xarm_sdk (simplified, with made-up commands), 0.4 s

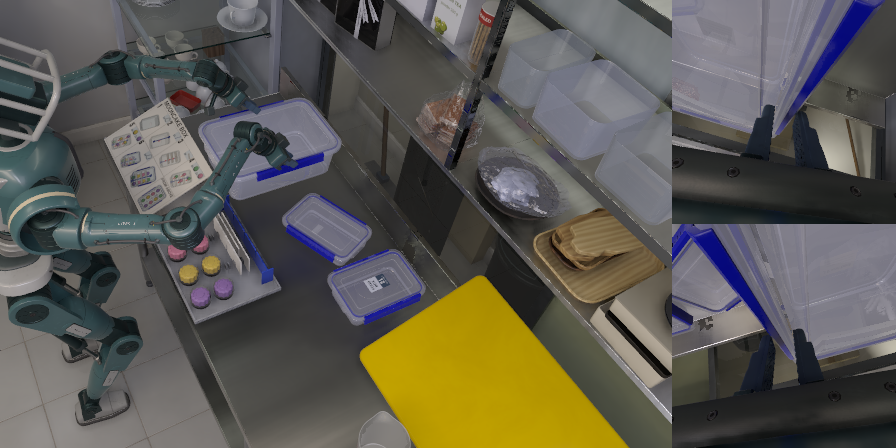R 693 -211 284, 66 6 -75, 0 100 8, 21. L 692 36 285, 68 -7 -73, -1 99 -10, 21. Base. Camera 57 -1314 1508, 39 52 -76, 86 -49 11
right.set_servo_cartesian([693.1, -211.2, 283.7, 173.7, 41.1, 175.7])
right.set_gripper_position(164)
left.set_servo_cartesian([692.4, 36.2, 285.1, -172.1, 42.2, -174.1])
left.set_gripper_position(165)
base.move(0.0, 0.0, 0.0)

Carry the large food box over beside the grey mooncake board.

right.set_servo_cartesian([692.9, -208.9, 283.7, 173.6, 41.1, 175.7])
right.set_gripper_position(75)
left.set_servo_cartesian([691.7, 35.7, 286.7, -171.3, 42.4, -174.0])
left.set_gripper_position(78)
base.move(-5.5, -11.3, 0.0)
